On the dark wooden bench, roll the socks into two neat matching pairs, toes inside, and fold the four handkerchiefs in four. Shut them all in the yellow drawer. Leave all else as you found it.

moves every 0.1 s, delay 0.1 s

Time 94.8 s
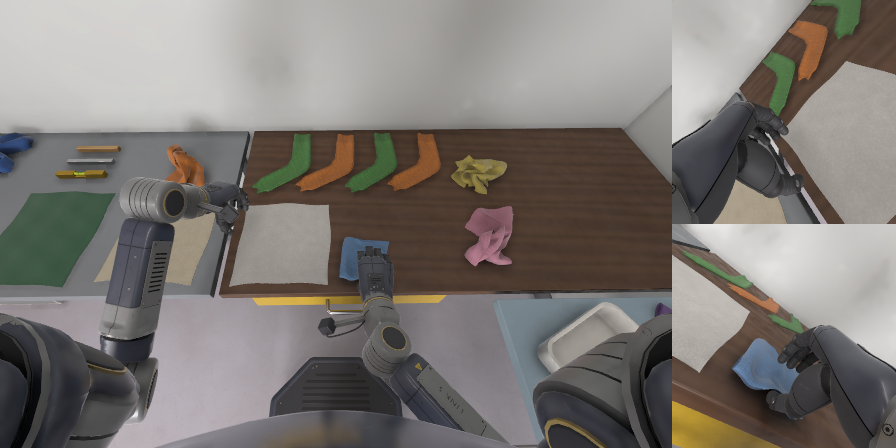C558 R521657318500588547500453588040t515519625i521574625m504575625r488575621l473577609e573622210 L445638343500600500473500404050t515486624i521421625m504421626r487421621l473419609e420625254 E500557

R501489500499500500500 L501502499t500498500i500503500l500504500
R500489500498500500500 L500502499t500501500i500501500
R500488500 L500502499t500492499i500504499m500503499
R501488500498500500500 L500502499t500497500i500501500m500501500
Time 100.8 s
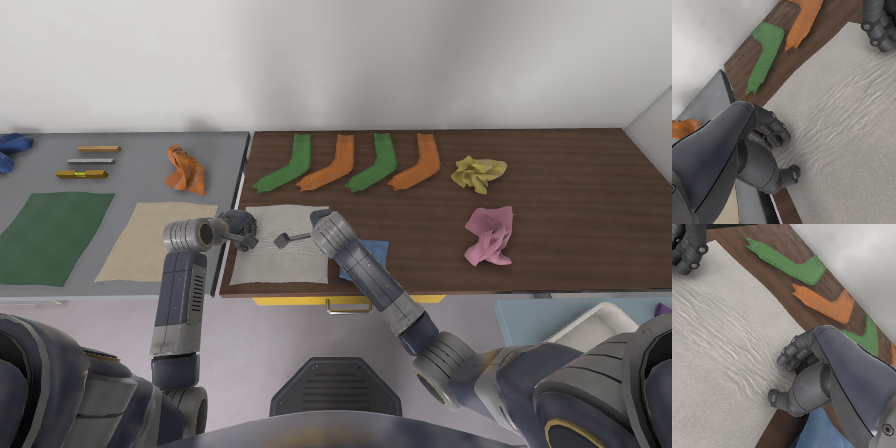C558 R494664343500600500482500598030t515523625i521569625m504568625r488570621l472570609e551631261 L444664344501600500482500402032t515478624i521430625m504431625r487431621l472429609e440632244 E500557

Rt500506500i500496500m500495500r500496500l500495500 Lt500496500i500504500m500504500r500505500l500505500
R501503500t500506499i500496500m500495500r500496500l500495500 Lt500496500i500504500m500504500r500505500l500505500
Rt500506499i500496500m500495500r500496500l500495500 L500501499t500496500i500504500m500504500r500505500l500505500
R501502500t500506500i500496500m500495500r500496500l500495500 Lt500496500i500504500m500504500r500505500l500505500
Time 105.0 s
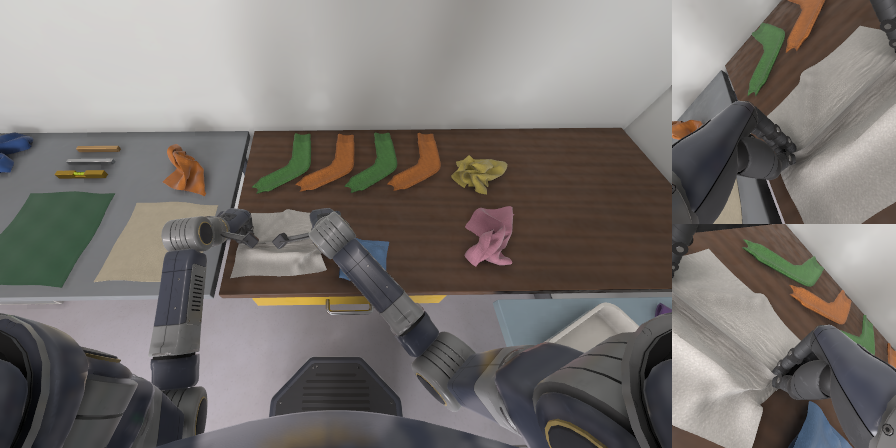C558 R494662343500600501483499599000t515541625i521551626m503547625r488547621l473549609e551631260 L445661343500600501482501402000t515461625i522449626m505450626r487453622l472451609e440631243 E500557

R501487499502500500500 L501487499502500501500
R501485500503500500500 L501485500503500500500
R501484500503500500500 L500484500503500500500
R500483500503500500500 L500483500503500500500
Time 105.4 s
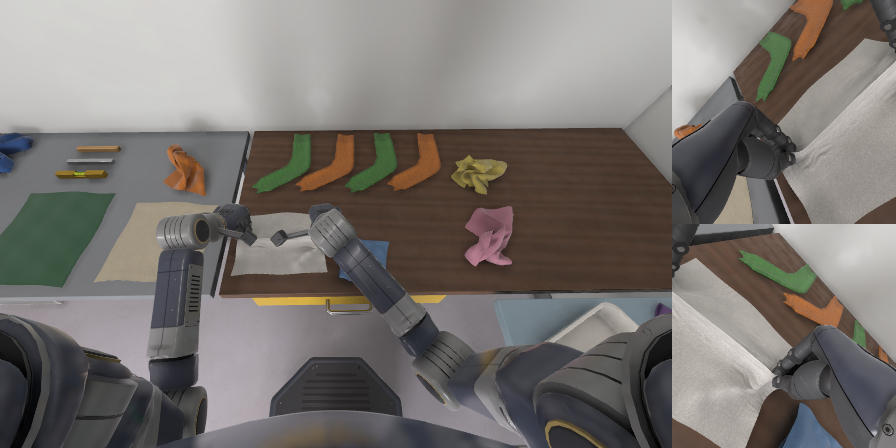C558 R494656343500600505483495598000t515541625i521551626m503547625r488547621l473549609e550630261 L445656344500600505482505402000t515461625i522449626m505450626r487453622l472451609e439631243 E500557

R500481501504500500500 L500482501503500500500
R501481503504500500500 L500480503504500501500
R501480505504500500500 L501479505505500501500
R501480506504500500500 L501480506504500500500
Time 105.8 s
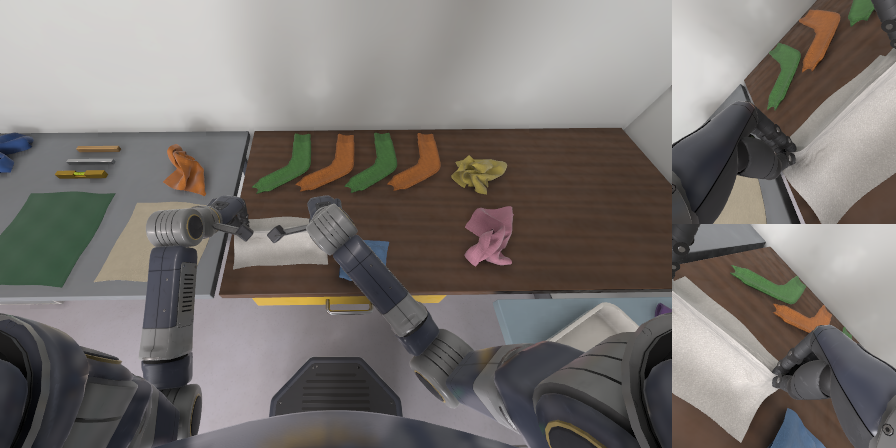C558 R494648345500599510483490598000t515541625i521551626m503547625r488547621l473549609e550630263 L445647345499599510482510402000t515461625i522449626m505450625r487453622l472451609e436631245 E500557

R500480507504500500500 L501480507504500500500
R500481508504500500500 L500481508504500500500e481495508
R501482509504500500500 L500482509504500500500e482494509
R501484509504500500500 L501484509504500500500e485495509
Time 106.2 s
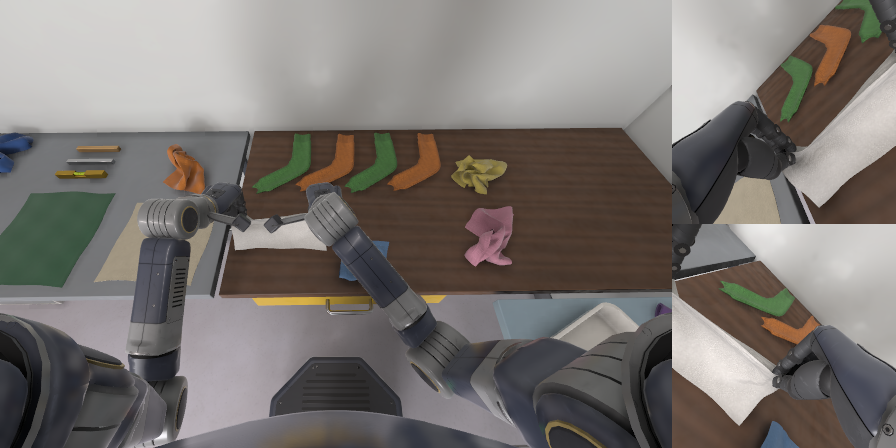C558 R494640349501599516483484597000t515541625i521552626m503547625r488547621l473549609e548629266 L445639349500599516482516403000t515461625i522449626m505450625r487453622l472451609e428629249 E500557

R501485509504500500500 L501485508504500500500
R501487508503500500500 L500487508503500500500
R501488508503500500500 L500488507503500500500
R501490507503500500500 L500490506503500500500
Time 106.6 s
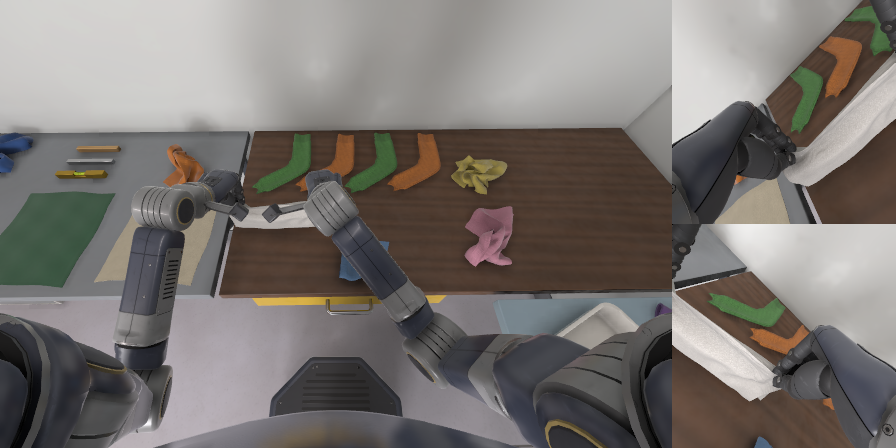C558 R494633353501598521483479596000t515541625i521551626m503547625r488547621l473549609e547628269 L445633353500598521482520404000t515461625i522449626m505451625r487453622l472451609e423627253 E500557

R501491506 L501491506
R501493505502500500500 L501492506502500500500
R501494504 L501494505
R501496502 L500496502
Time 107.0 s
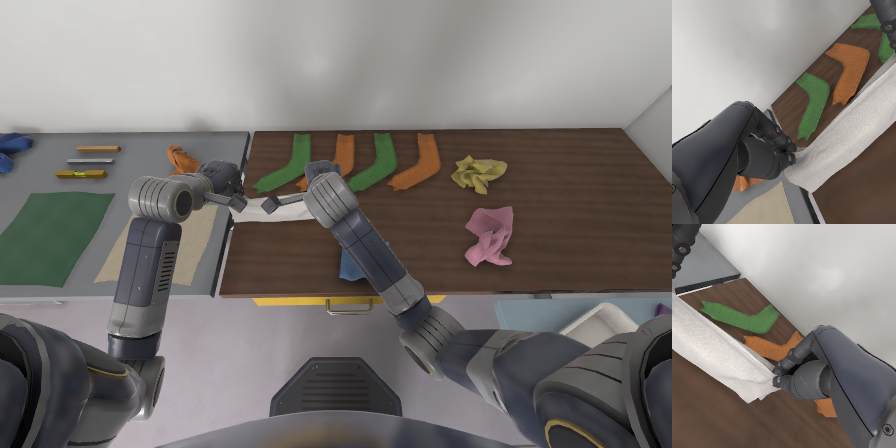C558 R494630356501597524483476596000t515541625i521551626m503547625r488547621l473549609e546627271 L445630357500597524483523404000t515461625i522449626m505451625r487453622l472451609e421625256 E500557

hold
hold
hold
hold
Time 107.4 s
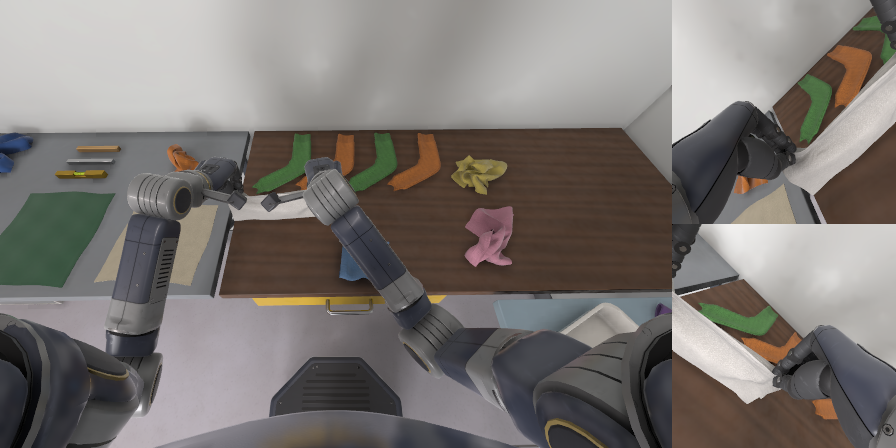C558 R494629356501597524483476596000t515541625i521551626m503547625r488547621l473549609e546627272 L445629357500597524483524404000t515461625i522449626m505451625r487453622l472451609e421625256 E500557

hold
hold
hold
hold
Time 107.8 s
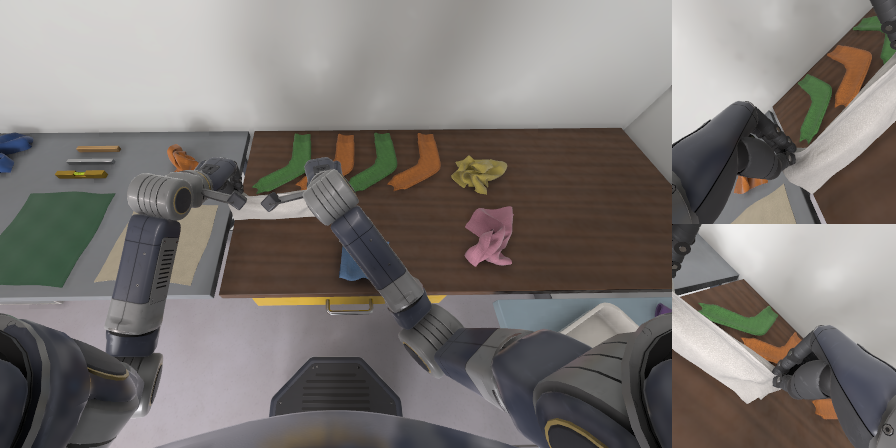C558 R494629357501597524483476596000t515541625i521551626m503547625r488547621l473549609e546627272 L445629357500597524483524404000t515461625i522449626m505451625r487453622l472451609e421625256 E500557

hold
hold
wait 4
R501500504 L501500503
R501500508 L501501507501500501500
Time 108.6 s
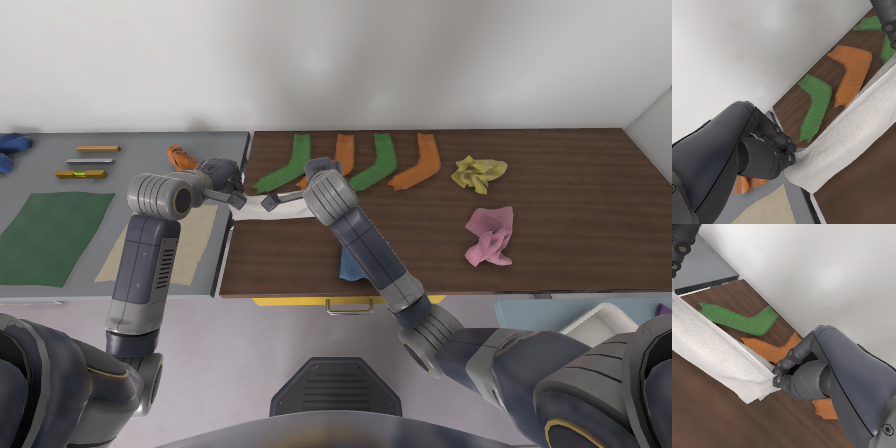C558 R494629357501597524483476596000t515541625i521551626m503547625r488547621l473549609e546627272 L445629357500597524483524404000t515461625i522449626m505451625r487453622l472451609e420625256 E500557

R501501509501500501500 L501501509
R501502509 L501501508
R501501508 L501501508
R501501507 L501502507501501500500
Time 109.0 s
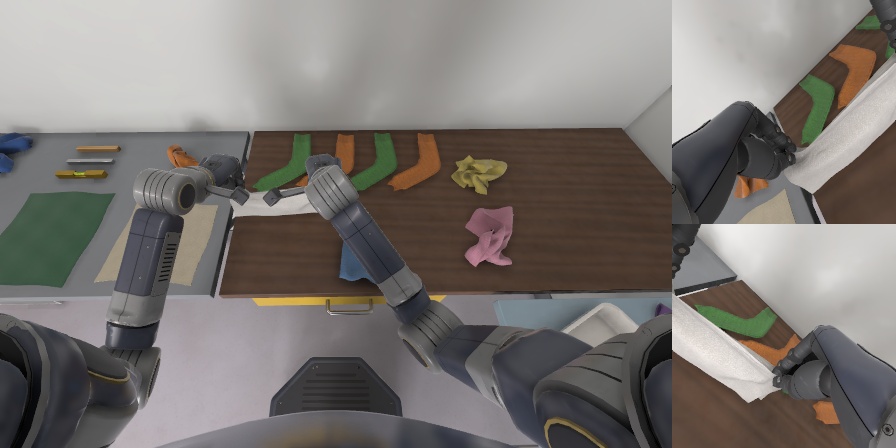C558 R494630361500597525483476595000t515541625i521551626m503547625r488547621l473549609e546626274 L445630361499597524482524405000t515461625i522449626m505451625r487453622l472451609e419624259 E500557

R501502507 L501502506
R500502506 L501502506
R500502505 L500503505
R501503503 L500503503
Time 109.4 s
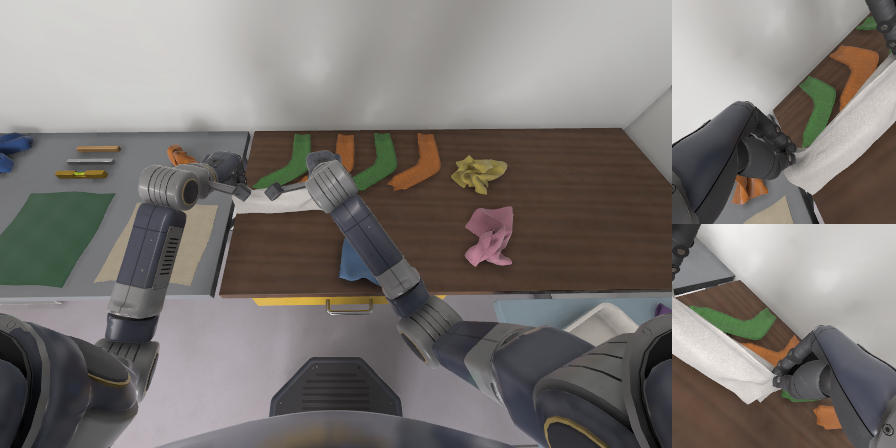C558 R494631365500597525483476595000t515541625i521551626m503547625r488547621l473549609e545625275 L445631365500597525482525405000t515461625i522449626m505451625r487453622l472451609e418623261 E500557

R501504501 L501504501501500500500
R501504498501500500500 L501504498
R501505495502499500500 L501506495501500500500
R501507493502499501500 L501507493502500500500
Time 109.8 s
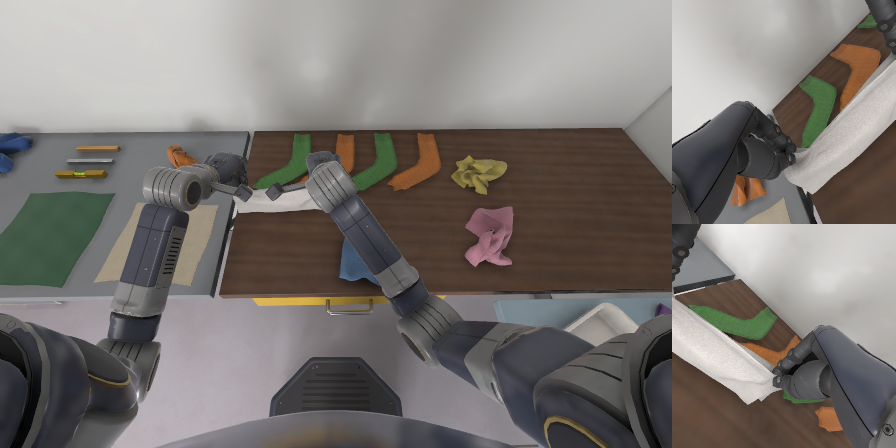C558 R494633365500597526483475595000t515541625i521551626m503547625r488547621l473549609e546626274 L445633365500597526482525405000t515461625i522449626m505451625r487453622l472451609e420624259 E500557

R501508491502500501500 L501508491
R501509489 L501509489502500500500e510506485
R501509487502500500500 L501509487e514507482
R501510486 L501510486501500500500e519508482
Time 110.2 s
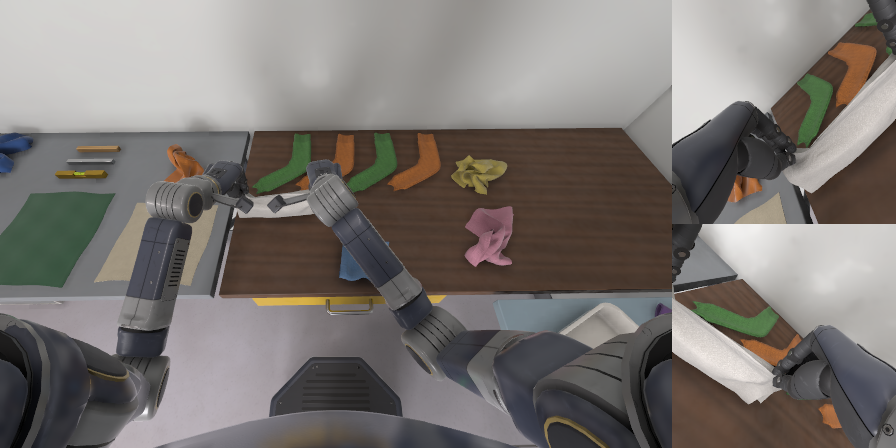C558 R494637361499596528482472594000t515541625i521552626m503547625r488547621l473549609e548628268 L445638361500596528482528406000t515461625i522449626m505451625r487453622l472451609e426628252 E500557

R501510486502500500500 L501510486502500501500
R501509487 L500509486
R501509486502500500500 L501508485501501500500
R501509485 L501509485502501500500
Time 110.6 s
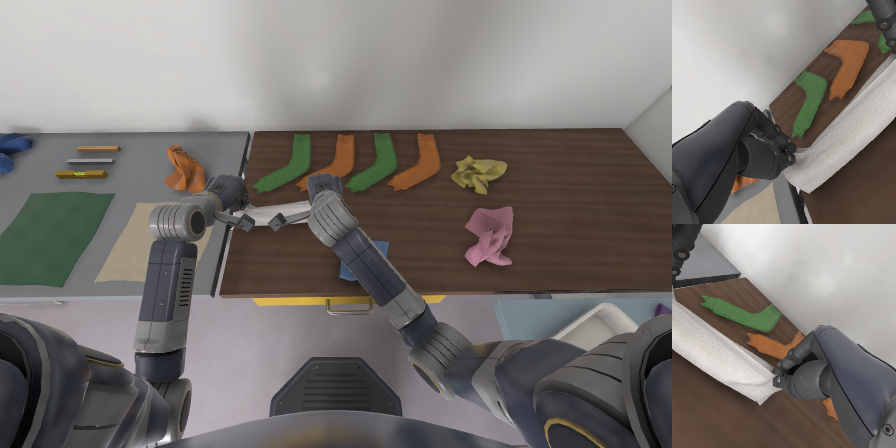C558 R494642356499595530482470594000t515542625i521552626m503547625r488547621l473549609e550630262 L445642356500595530482530406000t515461625i522449626m505451625r487453622l472451609e438631244 E500557

R501508485502500500500 L501508485502500500500
R501508485502500500500 L501507485502500500500
R501508484502500500500 L501508484
R501508484502500500500 L501508484502500501500
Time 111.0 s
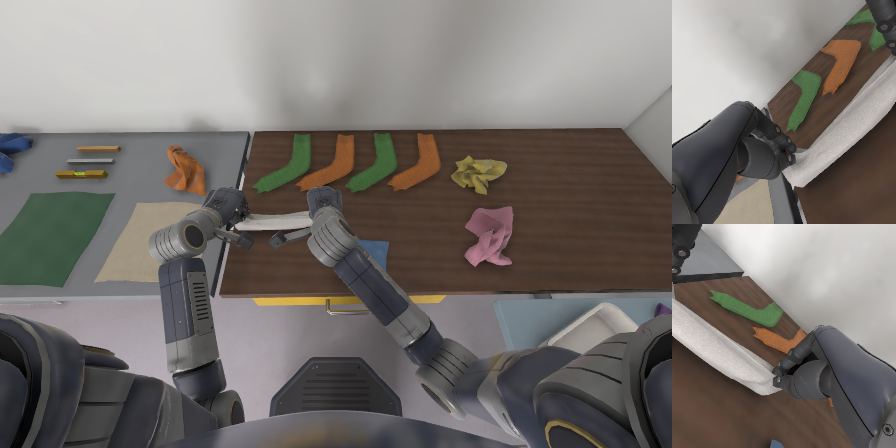C558 R494646350500594533482467593000t515542625i521552626m503547625r488547621l473549609e553632255 L445646350500594534482533407000t515461625i522449626m505451625r487453622l472451609e465631241 E500557

R501508484502500500500 L501508483
R500507484502500500500 L500508483501500500500
R500507484502500500500 L500507484502500500500
R500507484 L500508484
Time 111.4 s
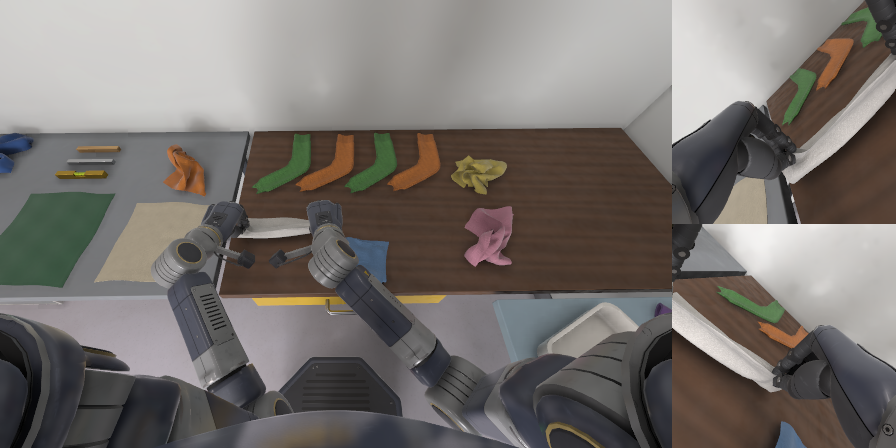C558 R494649343500593536482464592000t515542625i521551626m503547625r488547621l473549609e556632249 L445649343500593536482535408000t515461625i522449626m505451625r487453622l472451609e479626238 E500557

R500507485502500500500 L500508484502500500500
R500507486 L500507485502500500500e518491496
R501507486502500500500 L500506486502500500500
R501507486502500500500 L500506487
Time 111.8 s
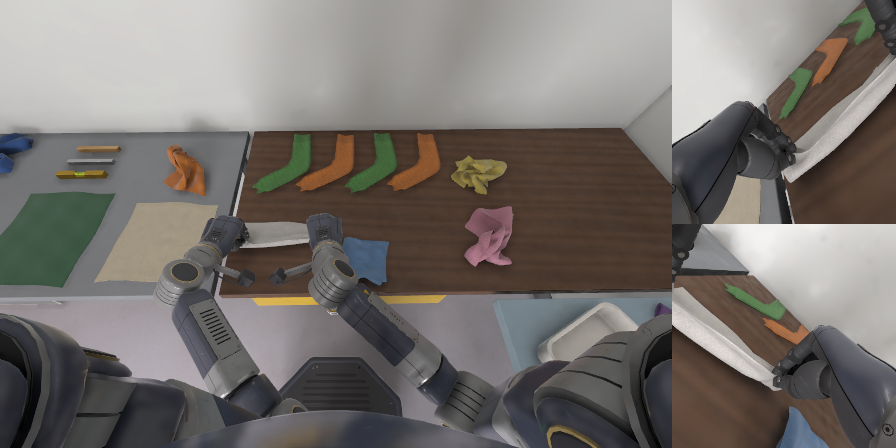C558 R494652337500592538482462591000t515542625i521551626m503547625r488547621l473549609e559632243 L445653337500592539482538409000t515461625i522449626m505451625r487453622l472451609e487622236 E500557

R500506486502500500500 L501506487501500500500
R500505487502500500500 L500506487502500500500
R500506488 L500505488
R500505489501500500500 L500505489501500501500
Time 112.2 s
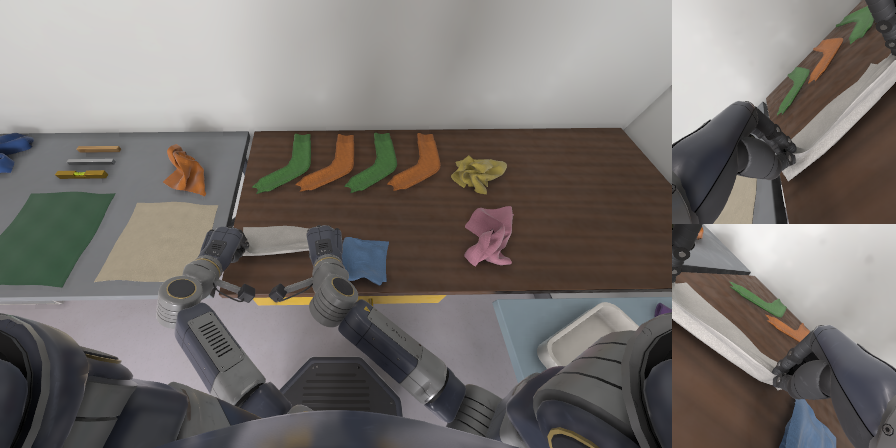C558 R494655331500591541482459590000t515542625i521551626m503547625r488547621l473549609e561632239 L445655331500591541482541410000t515461625i522449626m505451625r487453622l472451609e491620233 E500557

R500505490502500500500 L500505489502500501500
R500504490 L500505490
R501505490501500500500 L500504491501500500500
R501504492 L500503492e505496500
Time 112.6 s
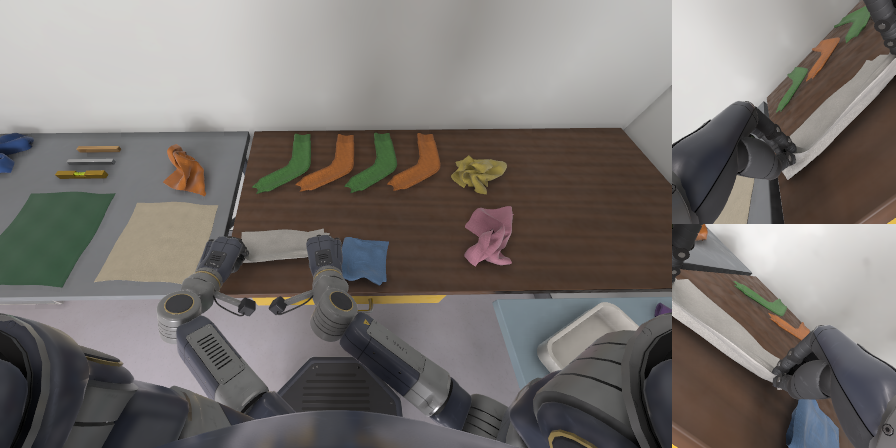C558 R494657327499590543482458589000t515542625i521551626m503547625r488547621l473549609e563632236 L445657327499590543482542411000t515461625i522449626m505451625r487453622l472451609e493617231 E500557

R500503492501500500500 L500503492501500500500e505496501
R500503492 L500503492
R500503493 L500503493
R500502494 L500503494
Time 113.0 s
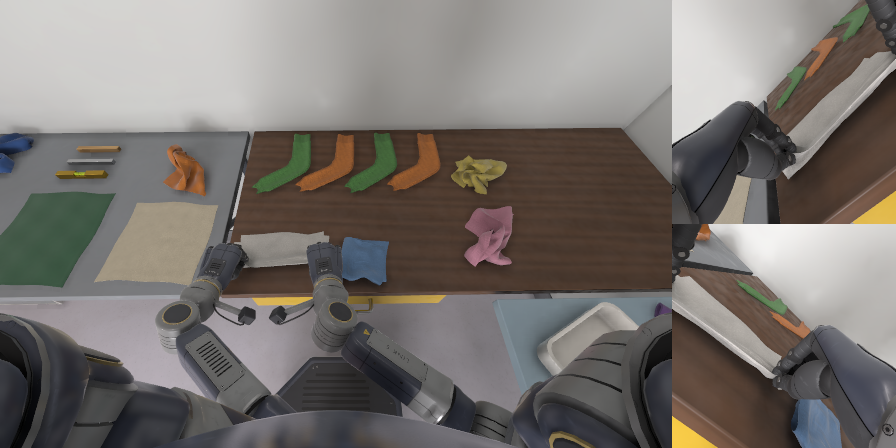C558 R494659324499590544482457588000t515542625i521551626m503547625r488547621l473549609e565631235 L445659324499590544482543412000t515461625i522449626m505451625r487453622l472451609e495616231 E500557

R500502495 L500502495
R500502495 L500502495
R500502495 L500502495
R501502495 L500502495
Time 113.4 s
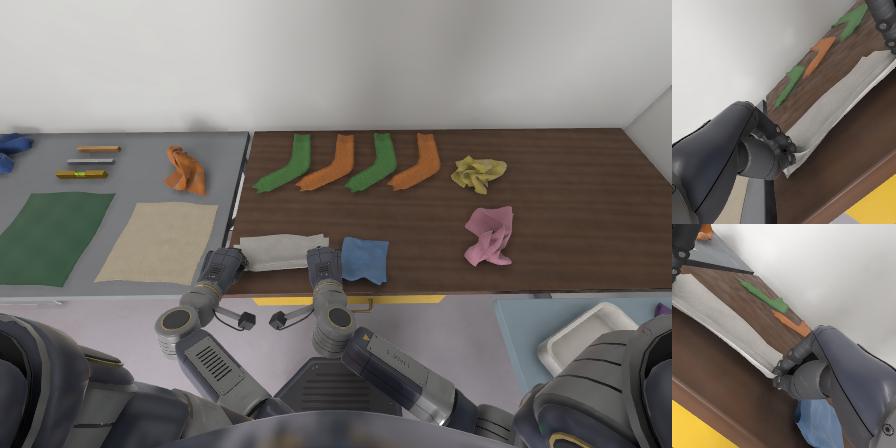C558 R494660322499590544482457588000t515542625i521551626m503547625r488547621l473549609e565631234 L445660322499590544482543412000t515461625i522449626m505451625r487453622l472451609e496615231 E500557

R501502495 L500501495
R500501496 L500501496
L500501497
R500500499
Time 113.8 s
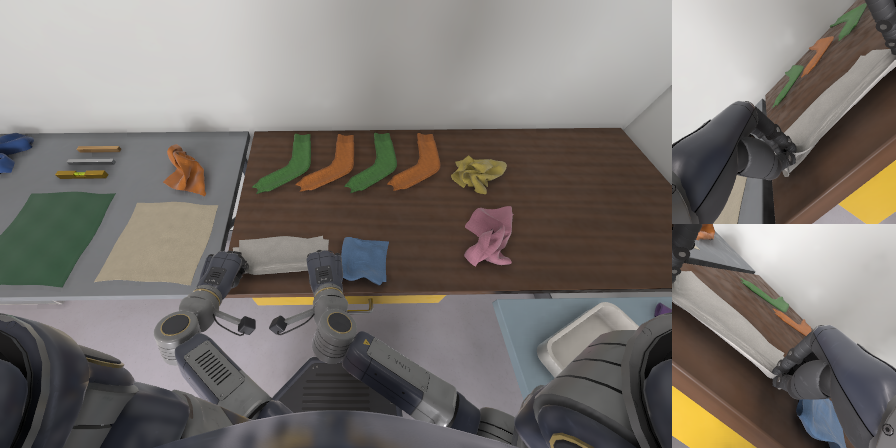C558 R494661321499590544482457588000t515542625i521551626m503547625r488547621l473549609e566631233 L445661321499590544482543412000t515461625i522449626m505451625r487453622l472451609e497615230 E500557

R500500499
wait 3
Rt505537480i498480490m502492495r499502501l499502500 Lt505463481i497521490m500508495r500498500l499498500
Rt502515492i499496497m501506499r499508501l497512501 Lt502485493i499503498m499495499r499488501l497490501
R500499499t501488499i500514500m500521501r498525502l499523501 L500498499500500499500t500511499i499486500m499485500r499479501l498480501
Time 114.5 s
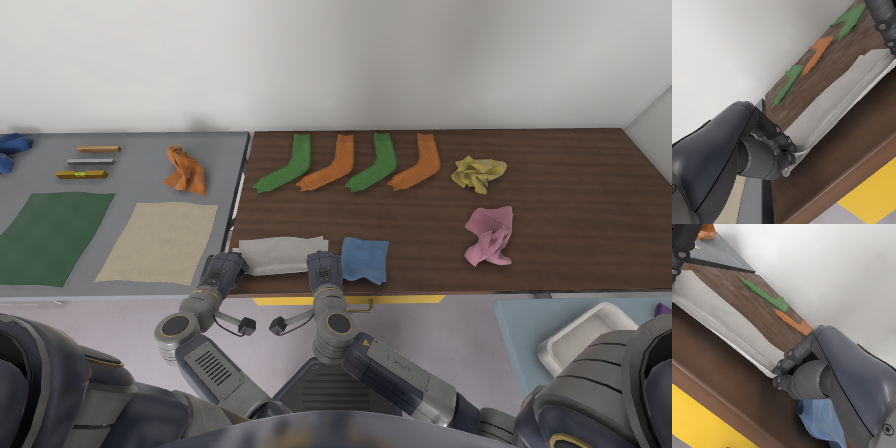C558 R494661321499590544482457588000t515542625i521552626m502547625r487548622l472550609e566631233 L445661321499590544482543412000t515460625i522448626m506450625r487451622l472450609e497615230 E500557

R500498499t500477500i499516499m501525501r500527501l501524500 Lt500522500i499483499m499481500r500477501l500480500
Rt501472501i500521499m502519500r501518499l502515499 L499498499t500526501i499478499m499485500r501488499l502486499
R500498499500501499500t500485500i500513499r501506498l501507499 Lt500514500i500487499m500488500r501492499l501492499
Rt500496500i500506500m501503499 L500498499t500503500i500495500m500494500l501494499
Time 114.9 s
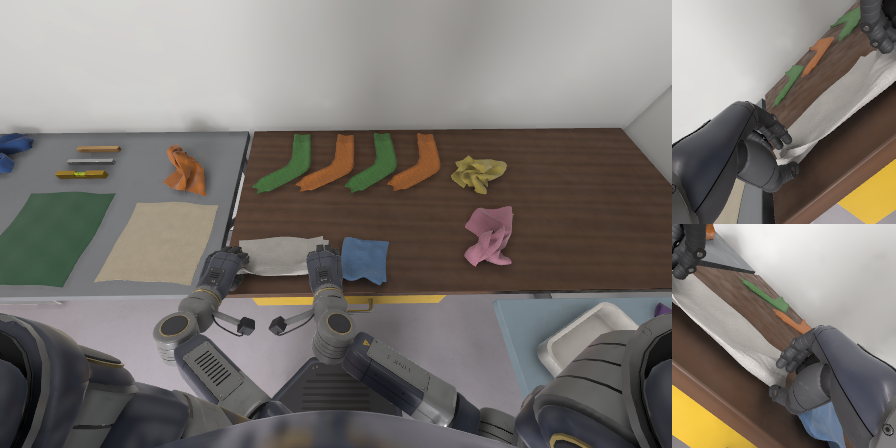C558 R494661321500590544482457589038t515520624i521572625m504573626r487575622l472575610e566631233 L445661321500590544482543412037t515481624i521428625m504430625r487429622l471428610e496615230 E500557

R499499499
R499499498i500499500 L500499500l501498500
Ri500499500 L500499500
R500499499 L500499499
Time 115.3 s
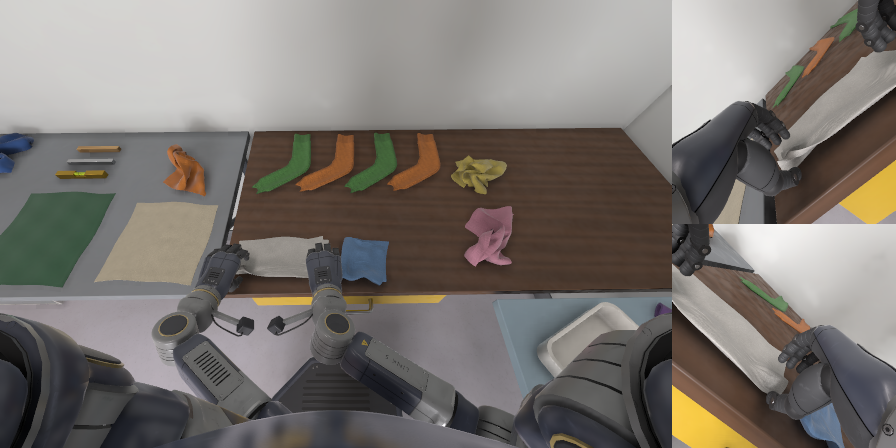C558 R493660320501590544483457589041t515519625i521575625m504574625r487575622l472577609e566631234 L445660321500590544482543412040t515481624i521426625m504426625r487425622l472423609e496615230 E500557

hold
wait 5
R499499499
hold
hold
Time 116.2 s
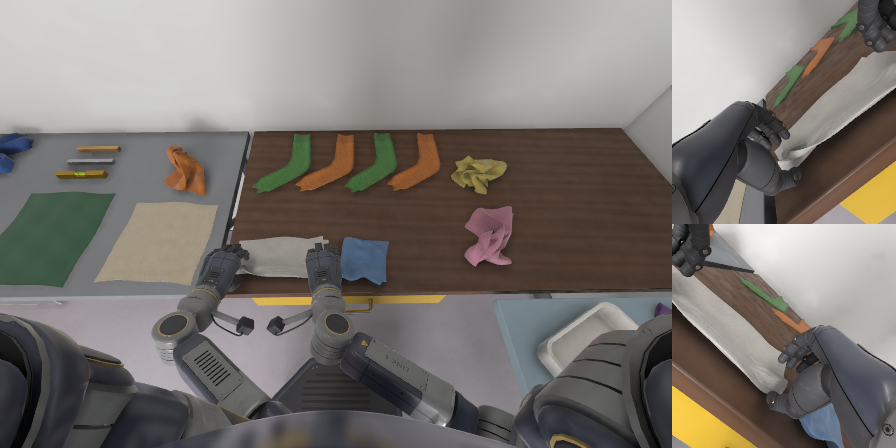C558 R493660320501590544483457589040t515519625i521574625m504574625r487575622l472577609e565631234 L445660321500590544482543412040t515481624i521426625m504426625r487425622l472423609e496615230 E500557

hold
R500497500 L500496499
R500494500499500500500 L500493499499500500500
R500492500 L500492500
R500492499499499500500 L500492500499500500500
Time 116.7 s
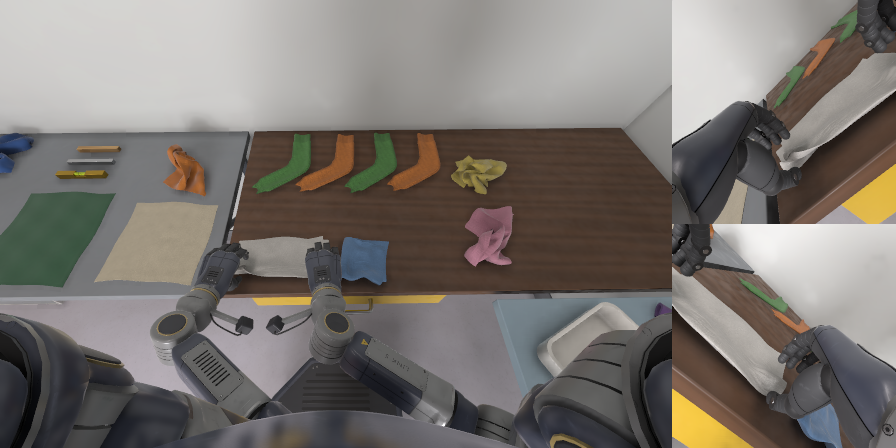C558 R493658321501590543483458589040t515519625i521574625m504574625r487575622l472577609e565631234 L445658321500590543482542411040t515481624i521426625m504426625r487425622l472423609e496615230 E500557

R500491499499499500500 L500490500499500500500
R501491500499500500500 L500489499499500500500e500500503
R501490500498500500500 L499489500498501500500e500501504
R500488500 L500489500e498502503
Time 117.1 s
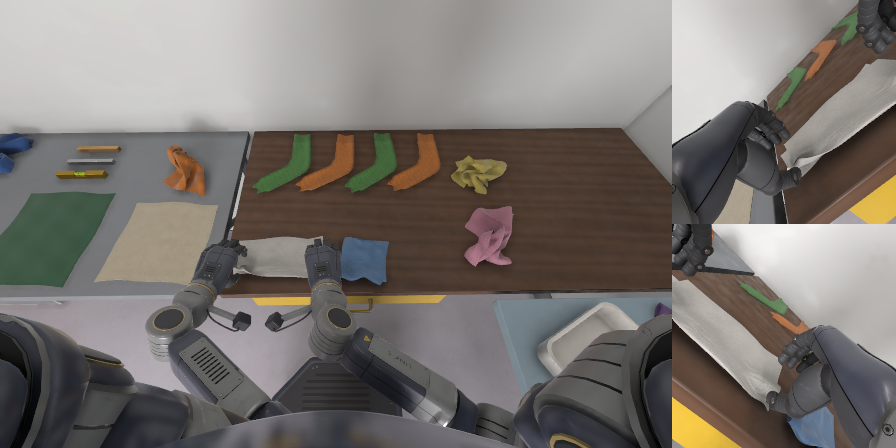C558 R493655321500591541482459590040t515519625i521574625m504574625r487575622l472577609e565631235 L445654321500591541482541410040t515481624i521426625m504426625r487425622l472423609e496615231 E500557

R500487501498500500500 L500488500498500500500
R501487501 L500489500498501500500
R503486501498501501500 L500489501497504500500
R506485502497501501500 L500489502496507500500
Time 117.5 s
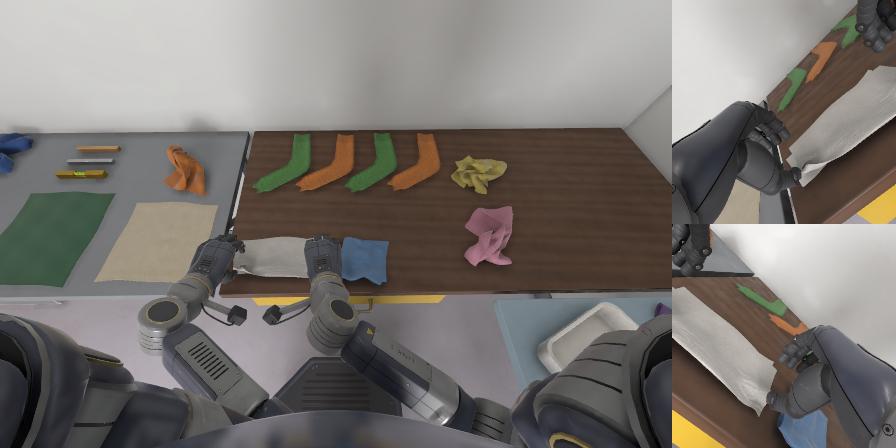C558 R494649321500592539482462591040t515519625i521574625m504574625r487575622l472577609e563632237 L445649321501592538480537409040t515481624i521426625m504426625r487425622l472423609e494617231 E500557

R510485504497501501500 L499489503495508501500
R514485505497501501500 L499489504495509501500
R519485506496501500500 L500489504495509501500
R523485507496501500500 L500489505495509501500
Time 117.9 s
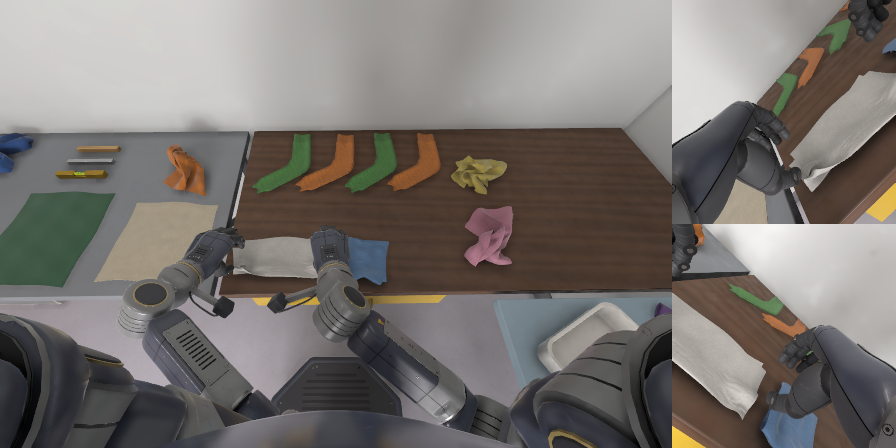C558 R499643323499594534484467593040t515519625i521574625m504574625r487575622l472577609e563632237 L444645323504595531468530410040t515481624i521426625m504426625r487425622l472423609e482625234 E500557

R527485508497502501500 L500490506495509501500
R530486509497502501500 L500491506495509500500
R533486509497501500500 L500491506495508500500
R534487509497501500500 L500492506496508501500
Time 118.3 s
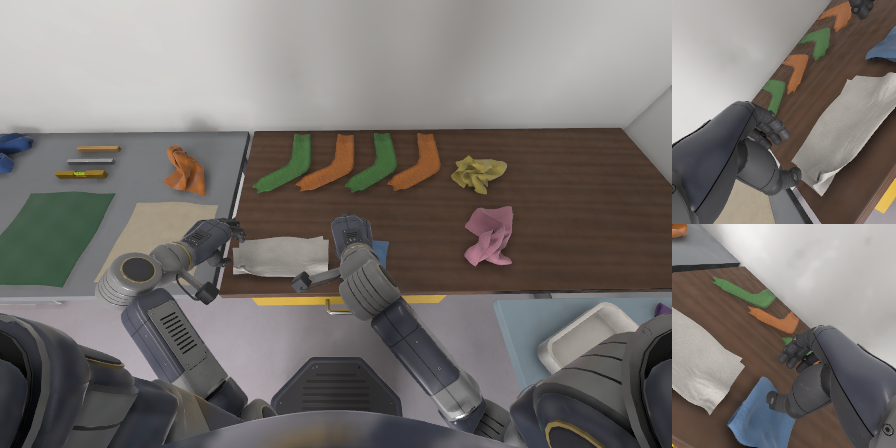C558 R511637327499596529486471595040t515519625i521574625m504574625r487575622l472577609e562632235 L445641325506597522456523413040t515481624i521426625m504426625r487425622l472423609e465631238 E500557

R534489509497501501500 L500493506497508501500
R534490510497501501500 L500495506496507501500
R533490509498501500500 L500496507496506501500
R531491509498501500500 L500496506497506500500
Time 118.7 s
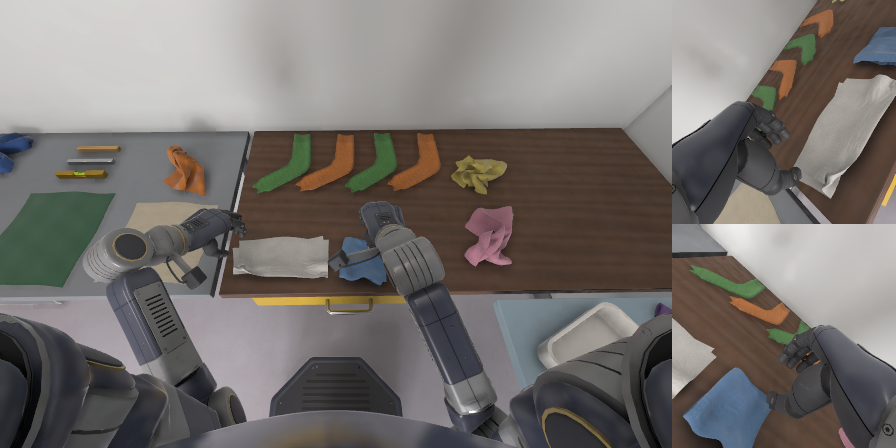C558 R526632331498597524488476596040t515519625i521574625m504574625r487575622l472577609e559632235 L445638328506599515446516418040t515481624i521426625m504426625r487425622l472423609e450632243 E500557

R529493508498501500500 L500497505498505500500
R527494507 L500498505498504500500
R525494506499501500500 L500498504498504501500
R522495505498501501500 L500498503498504501500
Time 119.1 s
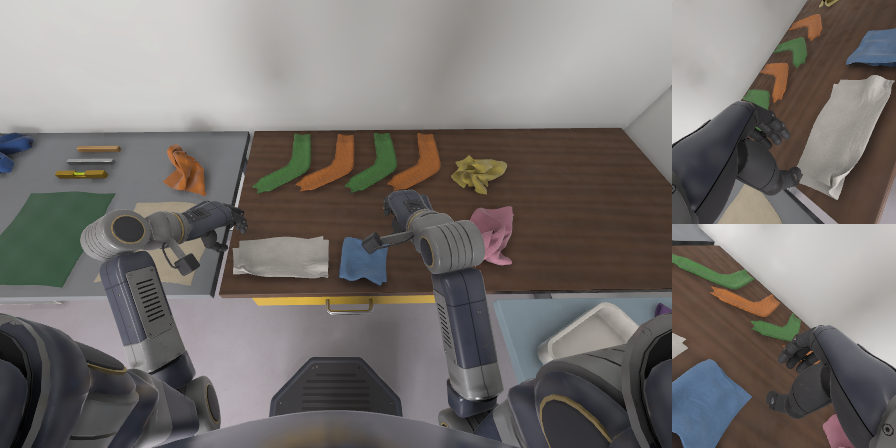C558 R539629335498598522489478597040t515519625i521574625m504574625r487575622l472577609e557632239 L444637331507599510440513421040t515481624i521426625m504426625r487425622l472423609e441632247 E500557

R520495506 L501499504498504500500
R518496505499501500500 L501500503498503500500
R512498502 L500499501
hold
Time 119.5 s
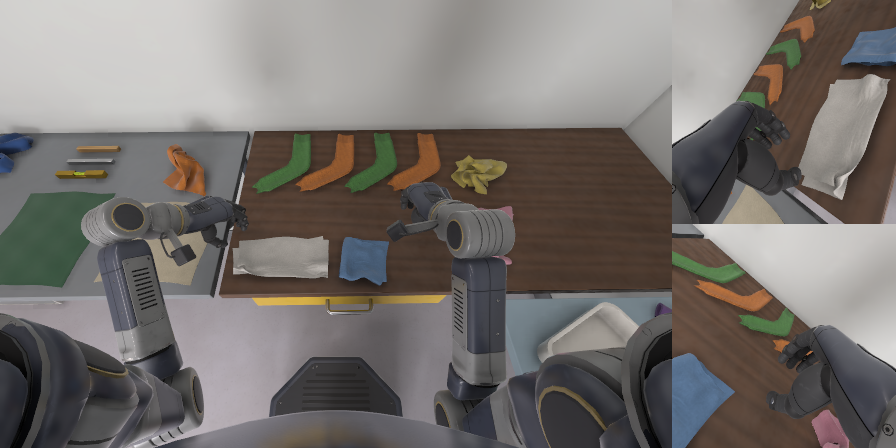C558 R547627337498598520490480598040t515519625i521574625m504574625r487575622l472577609e556632243 L445637332507600507436510424040t515481624i521426625m504426625r487425622l472423609e436631249 E500557

hold
R500499499
hold
L501502499499498500500
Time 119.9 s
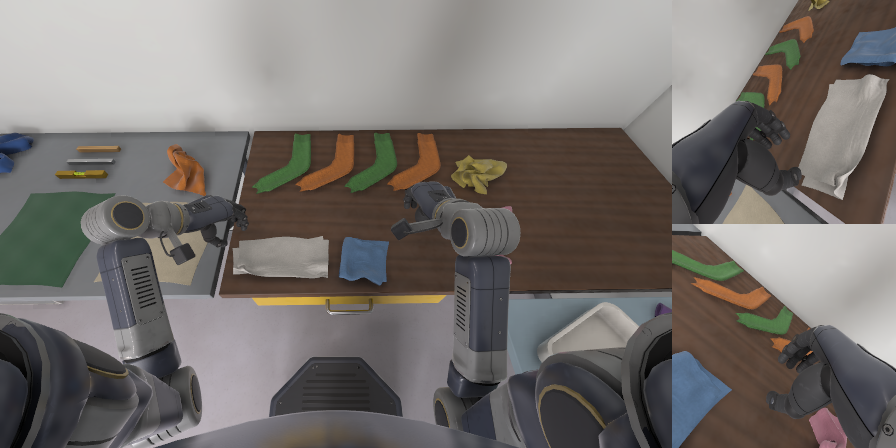C558 R547627337498598520490480598040t515519625i521574625m504574625r487575622l472577609e556632243 L444637332507600507436510424040t515481624i521426625m504426625r487425622l472423609e436631249 E500557

L501504498498496501500
L501505497498495501500
L501505497498494501500
L500505498497494502500
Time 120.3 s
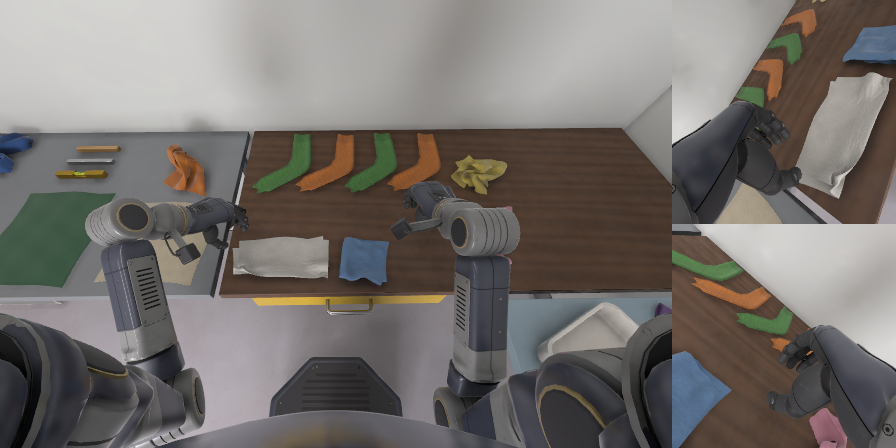C558 R547627337498598520490480598040t515519625i521574625m504574625r487575622l472577609e556632243 L445639331506600505441507420040t515481624i521426625m504426625r487425622l472423609e439631248 E500557

L500505498497494502500
L501506497497493502500
L501507497497492502500
L501507497496491502500
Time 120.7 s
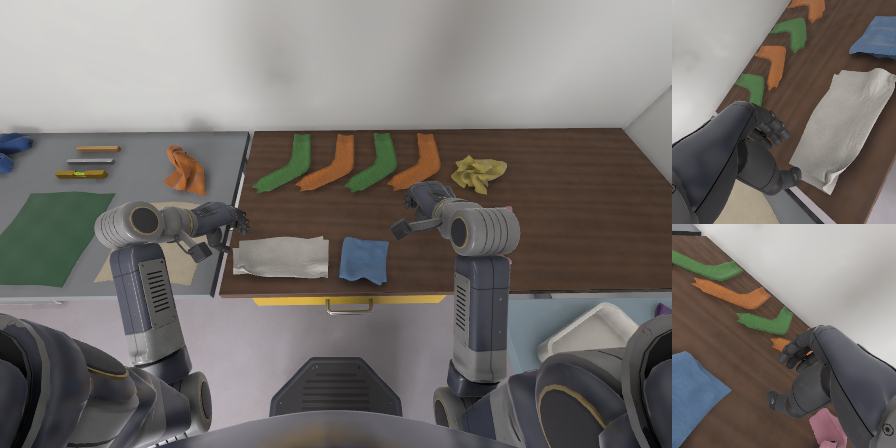C558 R547627337498598520490480598040t515519625i521574625m504574625r487575622l472577609e556632243 L445642331502600500449501414040t515481624i521426625m504426625r487425622l472423609e442632246 E500557

L501508497496491502500
L501509497495490502500
L500510497495489502500
L500511497495488502500
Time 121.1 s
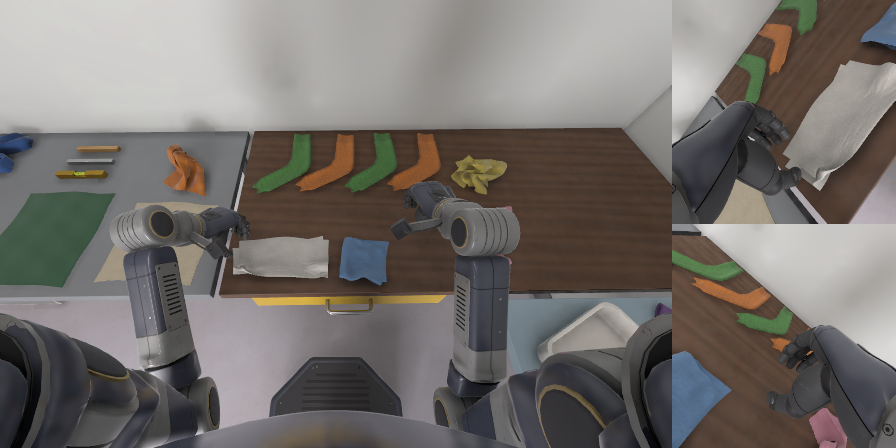C558 R547627337498598520490480598040t515519625i521574625m504574625r487575622l472577609e556632243 L445646329500600493463494407040t515481624i521426625m504426625r487425622l472423609e445632245 E500557

L501511496495488503500
L501512496494487503500
L500513497494487503500
L500514497495490502500
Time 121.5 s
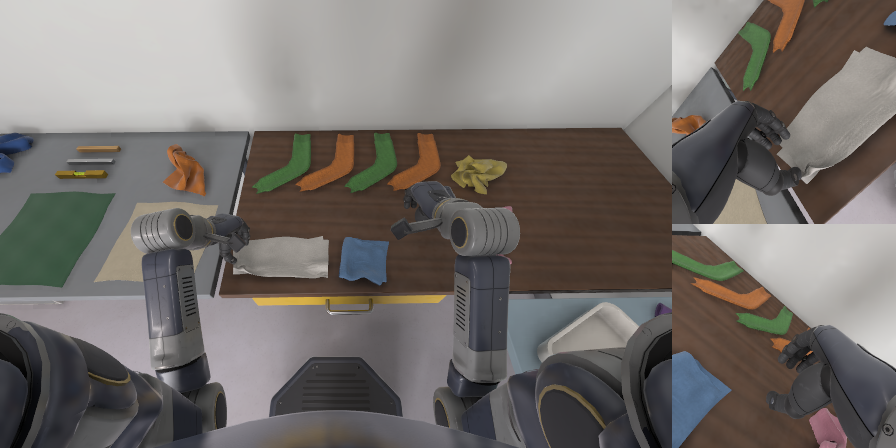C558 R547627337498598520490480598040t515519625i521574625m504574625r487575622l472577609e556632243 L445651328498599484482484403040t515481624i521426625m504426625r487425622l472423609e447632244 E500557

L500515496497494501500
L501516496
L500516496
L500512496
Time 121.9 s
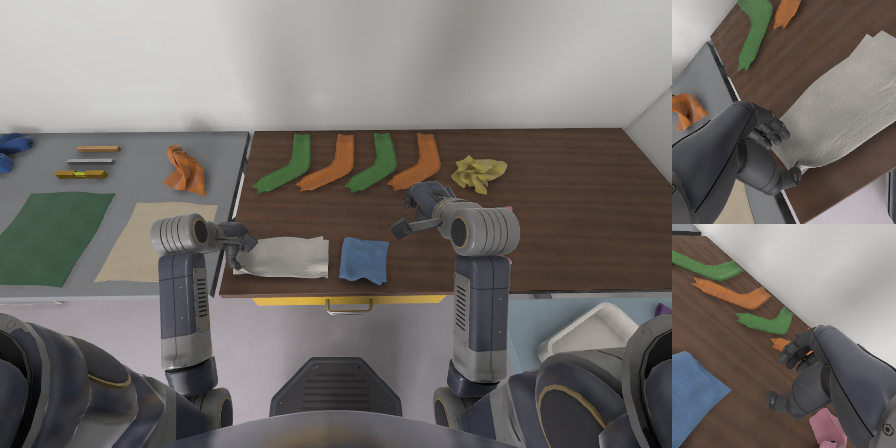C558 R547627337498598520490480598040t515519625i521574625m504574625r487575622l472577609e556632243 L445658327498598480489480403040t515481624i521426625m504426625r487425622l472423609e452632241 E500557

L500508495
L500504492
L500501490
L500499488
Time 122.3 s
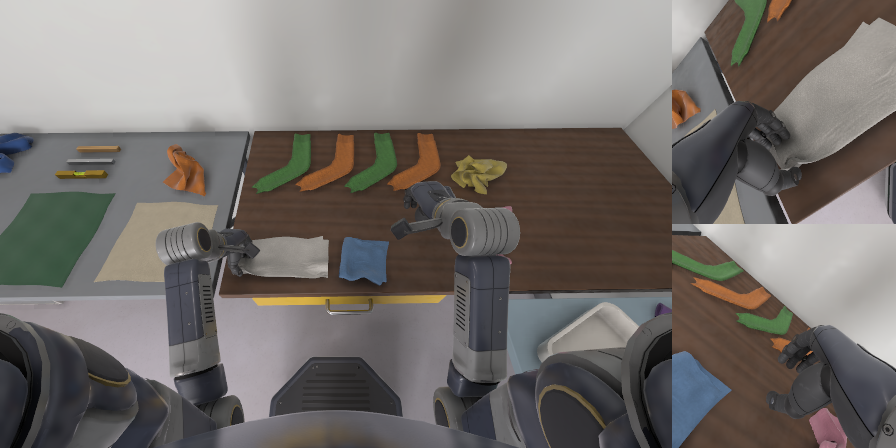C558 R547627337498598520490480598040t515519625i521574625m504574625r487575622l472577609e556632243 L445662324498598480489480403040t515481624i521426625m504426625r487425622l472423609e457632238 E500557

L500500487e520497493
L500500487
L500500487
L501500488
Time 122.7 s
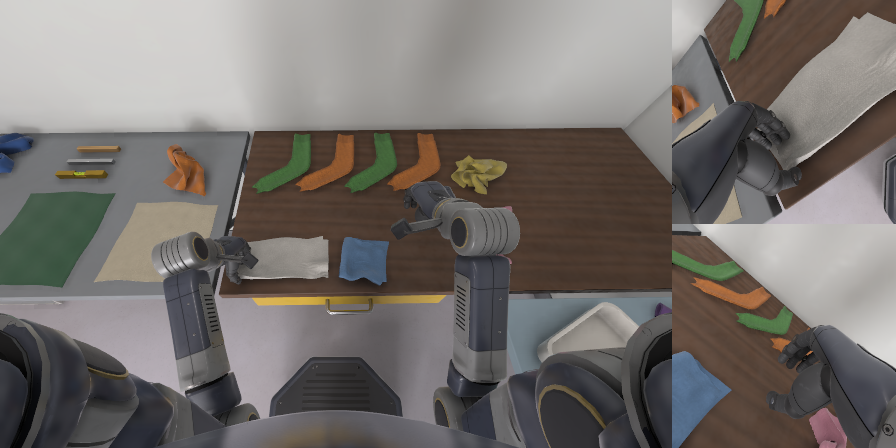C558 R547627337498598520491480598040t515519625i521574625m504574625r487575622l472577609e556632243 L445662319498598481489481402040t515481624i521426625m504426625r487425622l472423609e466630235 E500557

L501500490
L500500492
L500500493
L500500493
